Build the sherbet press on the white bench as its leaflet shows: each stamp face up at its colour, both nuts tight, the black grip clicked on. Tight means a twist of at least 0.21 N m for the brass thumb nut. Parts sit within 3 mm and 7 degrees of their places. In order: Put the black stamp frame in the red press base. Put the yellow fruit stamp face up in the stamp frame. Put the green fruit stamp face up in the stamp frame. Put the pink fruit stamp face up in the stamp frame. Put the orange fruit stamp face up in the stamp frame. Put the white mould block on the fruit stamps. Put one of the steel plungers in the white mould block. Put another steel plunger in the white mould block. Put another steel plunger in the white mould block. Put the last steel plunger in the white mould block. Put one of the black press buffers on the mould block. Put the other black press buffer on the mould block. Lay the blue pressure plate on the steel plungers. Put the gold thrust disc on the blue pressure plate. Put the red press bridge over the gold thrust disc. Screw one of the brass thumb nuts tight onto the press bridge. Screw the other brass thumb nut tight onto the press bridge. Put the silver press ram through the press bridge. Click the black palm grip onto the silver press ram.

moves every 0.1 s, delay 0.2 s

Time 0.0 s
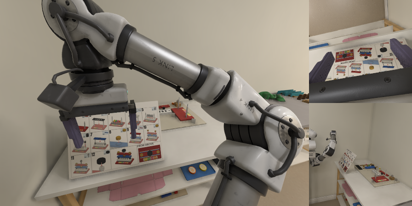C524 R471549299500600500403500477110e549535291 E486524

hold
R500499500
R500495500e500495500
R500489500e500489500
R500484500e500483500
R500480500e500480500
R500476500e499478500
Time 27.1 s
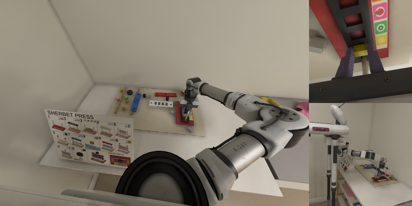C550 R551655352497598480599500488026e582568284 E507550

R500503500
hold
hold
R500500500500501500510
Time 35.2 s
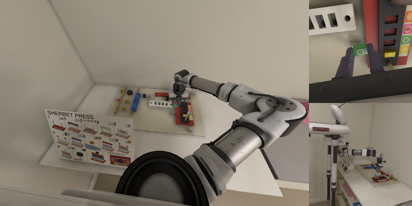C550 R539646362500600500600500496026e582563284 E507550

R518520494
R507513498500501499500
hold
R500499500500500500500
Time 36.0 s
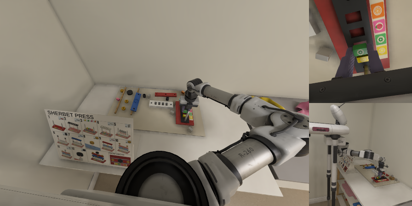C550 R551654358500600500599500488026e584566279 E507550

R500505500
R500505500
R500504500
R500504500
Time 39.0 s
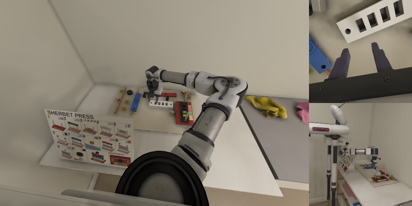C550 R491646375500600500595500469043e556565317 E507550

R449501514500505500500
R450502514500504501500
R450502514501504501500
R450503515501504500500
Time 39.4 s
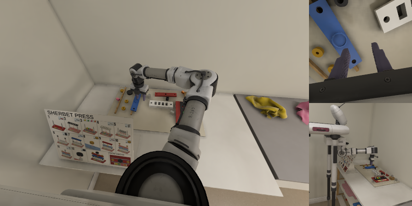C550 R468646381500600499593500463043e538567328 E507550

R450504515500504500500
R450505514500505500500
R450506514501505500500
R451509514501504500500
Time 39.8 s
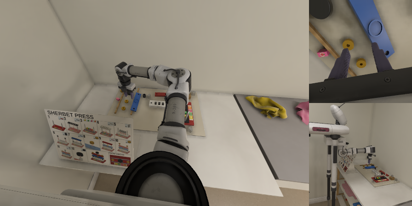C550 R446647388500600499590500456043e517571335 E507550

R455512513501504500500
R467515509501503500500
R481517505
R493512503
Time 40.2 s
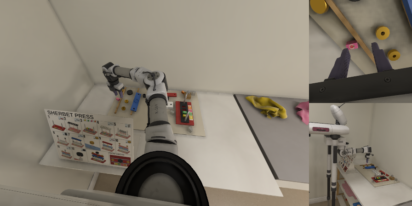C550 R427652393500600500587500451043e496577337 E507550

hold
R500500501
R500499500500501500500
hold
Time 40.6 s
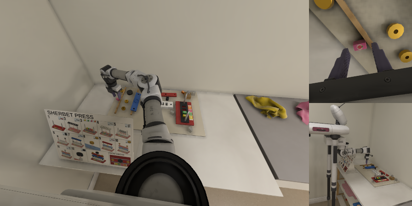C550 R425656393500600500587500451043e493579337 E507550

hold
R500504501
R500509501
R500512500500499500500
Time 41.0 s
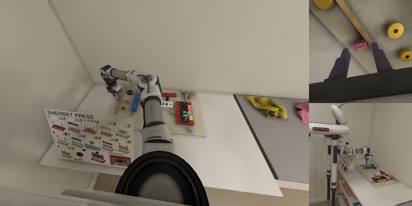C550 R425656394500600500587500450043e493579337 E507550

R500511500
R500507500
hold
hold
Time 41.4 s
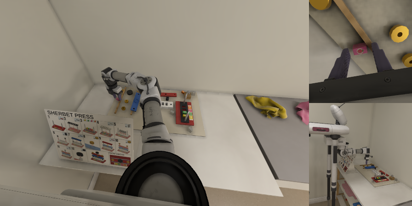C550 R425660394500600500587500451043e492582337 E507550

R500500500500500500460
R500500500500500500460
R500500500500500500460
hold
R500500500500500500460
hold
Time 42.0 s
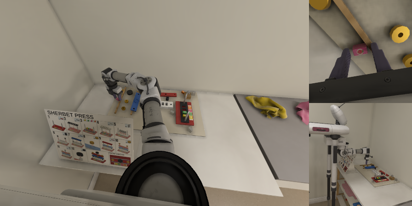C550 R425660394500600500587500451027e492582337 E507550

hold
hold
R505487499
R511475498500499500500
R528470495500498500500
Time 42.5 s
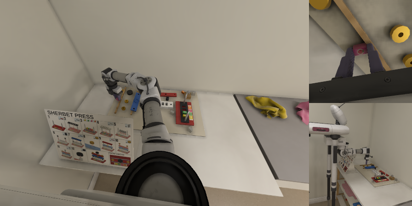C550 R425659393499600500587501451026e494581337 E507550

R539473491500497500500
R547480490499496500500
R549485488499495500500
R550488488499495500500
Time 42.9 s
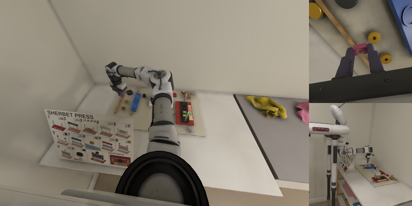C550 R441647390499600501589501455026e512572336 E507550

R551490488499496500500
R552493488499496500500
R552495488499495500500
R552496488500495500500
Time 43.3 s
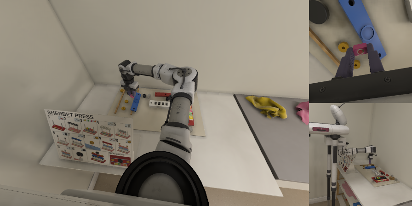C550 R463643385499600500592501461026e533567330 E507550

R552497488500496500500
R552498488499496499500
R552498488499495499500e535498475
R551500489500495500500e536501472
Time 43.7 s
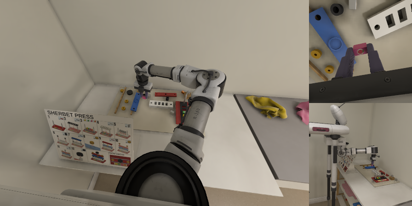C550 R486642380499600500595501467026e551564320 E507550

R551501489500496500500
R552501489500496500500
R552502488500495500500
R551503488499495500500
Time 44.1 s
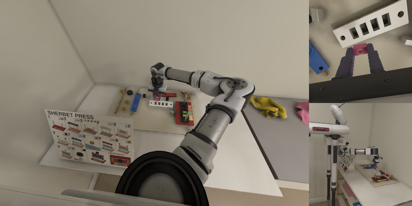C550 R509642375499600500597501474026e566564308 E507550

R551504488499495499500
R552506489500496499500
R551508489500496500500
R550510488500496500500
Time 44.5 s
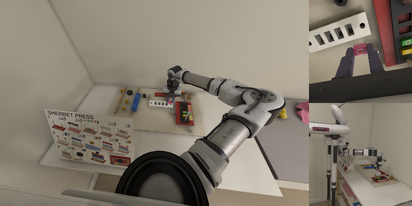C550 R531644370500600500598500481026e576564294 E507550

R547513489500496500500
R533517493500497500500
R519519496500498499500
R508513498
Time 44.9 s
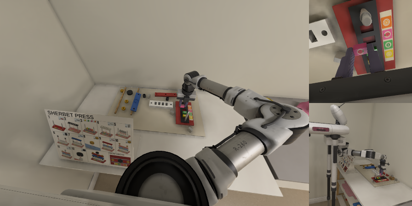C550 R550650365499600500599501487026e582567284 E507550

hold
hold
hold
hold
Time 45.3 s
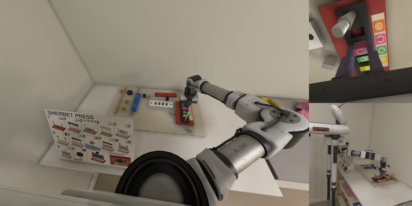C550 R552653365500600500599500488026e582569284 E507550

R500503500
R500505500
R500505501
R500504501
R500504500
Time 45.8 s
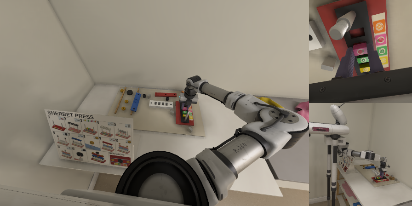C550 R552655365500600500599500488026e582570284 E507550

R500505500
R500505500
R500503500
R500501500
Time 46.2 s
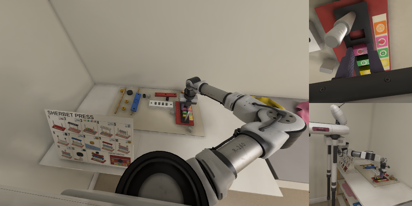C550 R552657365500600500599500488026e582571285 E507550

hold
hold
R500501500500500501510
hold
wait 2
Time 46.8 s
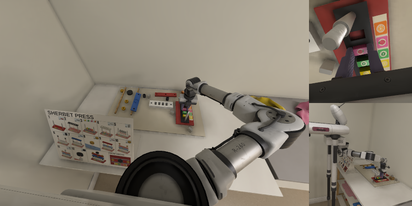C550 R552657365500600500599500488026e582571284 E507550

hold
hold
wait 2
R500486500
R500470501500502500500
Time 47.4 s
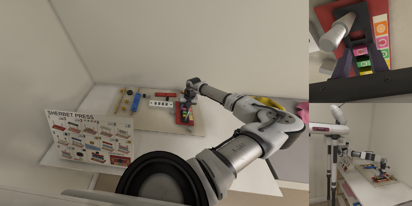C550 R552657365499600500599501488036e582571284 E507550

R501458504499507500500
R501453509499513500500
R502456516498522500500
R504463521497531501500
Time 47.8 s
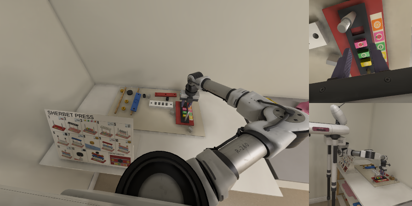C550 R552643366499600500598501480036e581562284 E507550

R504474524497535502500
R503484525497536502495
R503493525497537502500
R503498526498537502500
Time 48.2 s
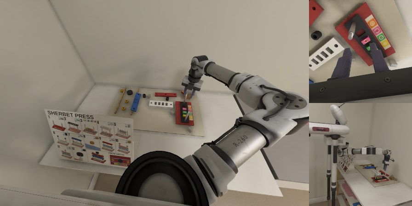C550 R554629376496600496579501438036e576557292 E507550

R503502526498536503500
R503505526499536503500
R504509526500537503500
R504512526500537503500
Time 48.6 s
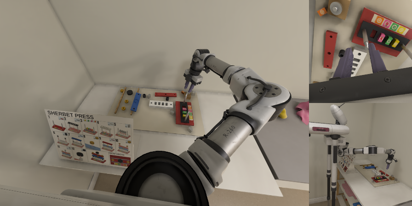C550 R555628387490599496534500406031e570560301 E507550

R503515526500537503500
R503517527501536503500
R503521527502536503500
R504525527502537502500
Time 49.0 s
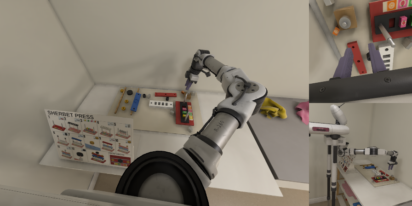C550 R556634399485599503478500402031e566565308 E507550

R505532526502535502500
R504537524502531502500
R503536515501521501500
R501529507501510500500
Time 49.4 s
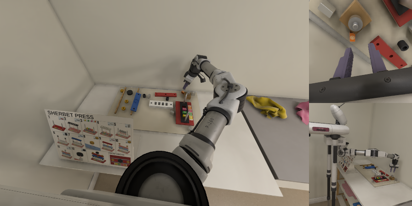C550 R558646410485598513431499427031e560574315 E507550

R500516502
hold
hold
R501500500500500500500
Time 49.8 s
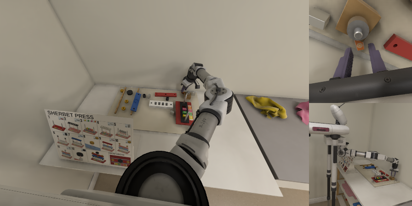C550 R559656413486598516422499438031e558579316 E507550

hold
hold
hold
hold
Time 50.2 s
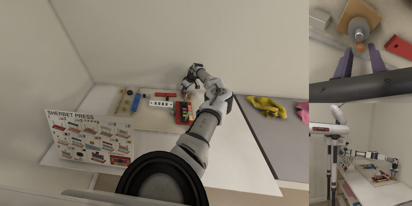C550 R559656413486598516422499438031e558579316 E507550

R499504500500501500500
R499509500500502500500
R500512500500502500500
R500512500
R500507500
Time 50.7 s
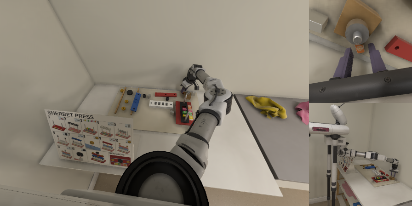C550 R559659413487598516420499440031e558580316 E507550

hold
R500500500
R500500500500500500469
hold
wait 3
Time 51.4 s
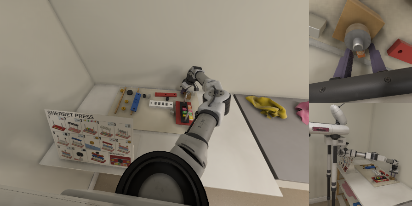C550 R559661413487598517420499440031e558581316 E507550

hold
hold
hold
hold
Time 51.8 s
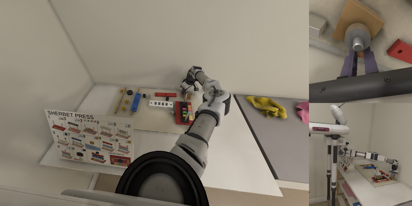C550 R559661413487598517420499440014e558581316 E507550

hold
R500488500
R500475500
R502462497500498500500
R504457493500495500500
R511461483500488500500
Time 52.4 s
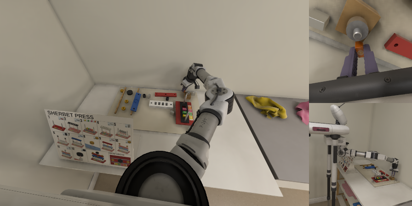C550 R559651413487598517421500439014e560576315 E507550

R517471473500480500500
R522487465500475500500
R524502460499472501500
R524515460499472501500
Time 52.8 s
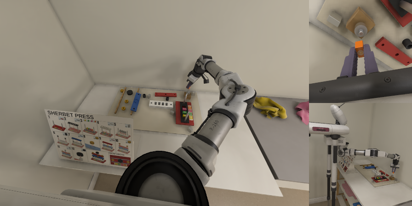C550 R566639402484598513440501420014e569568305 E507550

R523522463500474500500
R521528466500476500500
R518531471500480500500
R511530482499487500500
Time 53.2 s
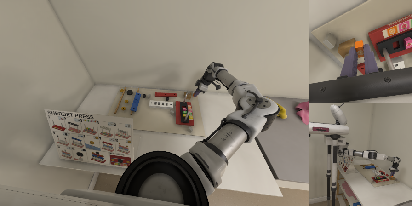C550 R576647385479598506476500403014e577572295 E507550

R505524491499494500500
R501514497500498499500
hold
R500500500500500500500
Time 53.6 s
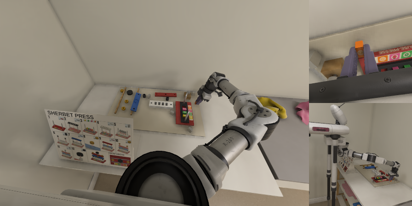C550 R579658380479598502488500401014e579578292 E507550

hold
R500500500
hold
R501502500
R501504501500500501500
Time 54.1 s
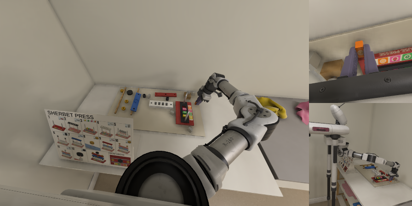C550 R579658380479598502488500401014e578578292 E507550

R500505501
R499504501
R500505500
R500505500
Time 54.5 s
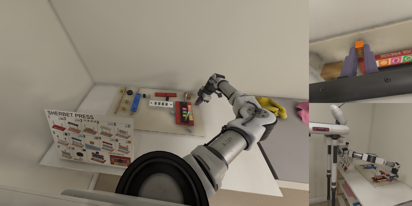C550 R579659380478598502488500401014e578579293 E507550

R500504500
hold
hold
R500501500500500500510
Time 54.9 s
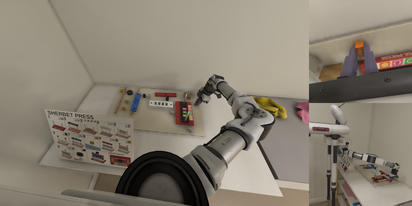C550 R579661381478598503488500401014e578580293 E507550

hold
hold
hold
hold
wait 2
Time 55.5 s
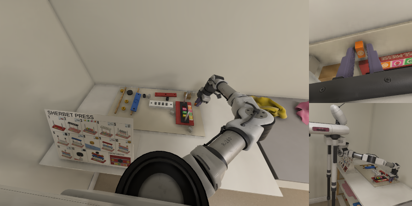C550 R579661380478598502488500401024e578580293 E507550

hold
R501491500500495499500
R501484499500488498500
R500486499500478497500
R499493499500469496519
R500496499501466496500
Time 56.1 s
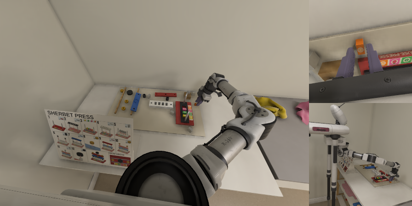C550 R579657380480598500501500400024e577577294 E507550

R501497499502466496500
R501497499502466496500
R500498500503465496500
R500498500503465496500
